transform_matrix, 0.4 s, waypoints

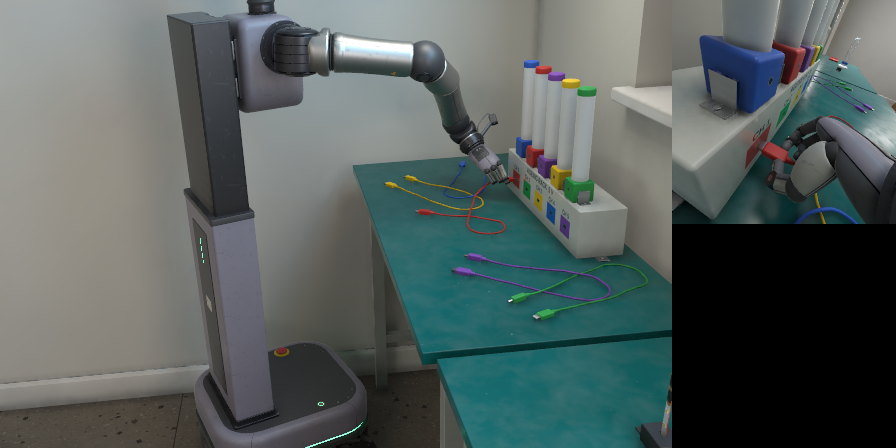R 568 -263 38, 50 -18 -85, -33 -94 0, 6, tips 14 25 90, 15 51 92, 6 37 54, -8 35 48. Base. Camera -521 -1649 653, 37 85 -38, 90 -42 -5
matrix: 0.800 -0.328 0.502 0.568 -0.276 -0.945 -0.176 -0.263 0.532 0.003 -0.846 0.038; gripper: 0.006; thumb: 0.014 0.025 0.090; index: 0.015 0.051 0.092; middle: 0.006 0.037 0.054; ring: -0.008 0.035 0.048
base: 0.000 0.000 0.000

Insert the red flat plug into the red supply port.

matrix: 0.800 -0.328 0.503 0.572 -0.276 -0.945 -0.177 -0.263 0.533 0.003 -0.846 0.037; gripper: 0.000; thumb: 0.018 0.052 0.074; index: 0.021 0.027 0.072; ring: -0.008 0.036 0.048
